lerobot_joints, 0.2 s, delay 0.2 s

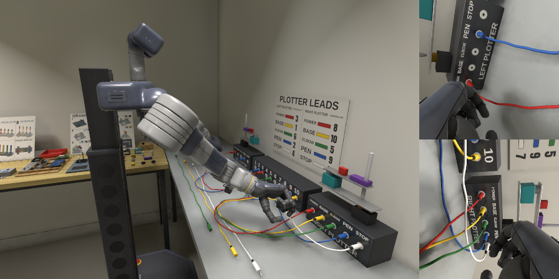R joints 86 99 -131 121 -6 -59 68, 417 -470 87, 21 -72 -66, 98 15 15, 10, tips 18 29 106, 18 65 107, 7 43 74, -10 40 66, -21 39 59. L joints 50 81 -110 125 28 -93 57, 415 238 65, 4 56 -83, -97 20 9, 10, tips 17 -29 106, 17 -65 108, 6 -44 74, -10 -40 66, -21 -39 59. Torso joints 526. Base. Camera 41 -918 486, 28 92 -27, 95 -30 -1
{"right_j1.pos": 86.3, "right_j2.pos": 98.9, "right_j3.pos": -131.1, "right_j4.pos": 121.0, "right_j5.pos": -5.9, "right_j6.pos": -58.5, "right_j7.pos": 67.6, "right_grip.pos": 11, "right_thumb_x.pos": 17.6, "right_thumb_y.pos": 29.1, "right_thumb_z.pos": 106.4, "right_index_x.pos": 17.5, "right_index_y.pos": 65.1, "right_index_z.pos": 107.4, "right_middle_x.pos": 6.7, "right_middle_y.pos": 43.2, "right_middle_z.pos": 73.9, "right_ring_x.pos": -9.8, "right_ring_y.pos": 40.2, "right_ring_z.pos": 66.3, "right_little_x.pos": -21.3, "right_little_y.pos": 38.6, "right_little_z.pos": 59.3, "left_j1.pos": 50.4, "left_j2.pos": 81.2, "left_j3.pos": -110.4, "left_j4.pos": 125.0, "left_j5.pos": 28.4, "left_j6.pos": -92.6, "left_j7.pos": 56.6, "left_grip.pos": 11, "left_thumb_x.pos": 17.5, "left_thumb_y.pos": -29.3, "left_thumb_z.pos": 106.3, "left_index_x.pos": 17.4, "left_index_y.pos": -65.2, "left_index_z.pos": 107.7, "left_middle_x.pos": 6.0, "left_middle_y.pos": -43.6, "left_middle_z.pos": 74.2, "left_ring_x.pos": -10.0, "left_ring_y.pos": -39.9, "left_ring_z.pos": 66.2, "left_little_x.pos": -21.1, "left_little_y.pos": -39.0, "left_little_z.pos": 59.3, "t1.pos": 526.2, "forward.pos": 0.0, "left.pos": 0.0, "turn_left.pos": 0.0}

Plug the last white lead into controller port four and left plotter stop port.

{"right_j1.pos": 84.4, "right_j2.pos": 102.8, "right_j3.pos": -130.6, "right_j4.pos": 113.6, "right_j5.pos": 11.3, "right_j6.pos": -50.5, "right_j7.pos": 64.9, "right_grip.pos": 11, "right_thumb_x.pos": 17.7, "right_thumb_y.pos": 28.4, "right_thumb_z.pos": 106.4, "right_index_x.pos": 17.7, "right_index_y.pos": 65.5, "right_index_z.pos": 107.3, "right_middle_x.pos": 6.7, "right_middle_y.pos": 43.3, "right_middle_z.pos": 74.0, "right_ring_x.pos": -9.5, "right_ring_y.pos": 40.2, "right_ring_z.pos": 65.9, "right_little_x.pos": -21.0, "right_little_y.pos": 38.6, "right_little_z.pos": 59.3, "left_j1.pos": 41.3, "left_j2.pos": 75.9, "left_j3.pos": -115.8, "left_j4.pos": 122.8, "left_j5.pos": 19.1, "left_j6.pos": -108.3, "left_j7.pos": 68.6, "left_grip.pos": 10, "left_thumb_x.pos": 17.3, "left_thumb_y.pos": -29.2, "left_thumb_z.pos": 106.3, "left_index_x.pos": 17.1, "left_index_y.pos": -65.1, "left_index_z.pos": 107.5, "left_middle_x.pos": 5.7, "left_middle_y.pos": -43.1, "left_middle_z.pos": 74.0, "left_ring_x.pos": -10.1, "left_ring_y.pos": -39.8, "left_ring_z.pos": 66.1, "left_little_x.pos": -20.9, "left_little_y.pos": -39.0, "left_little_z.pos": 59.4, "t1.pos": 526.7, "forward.pos": 0.0, "left.pos": 0.0, "turn_left.pos": 0.0}
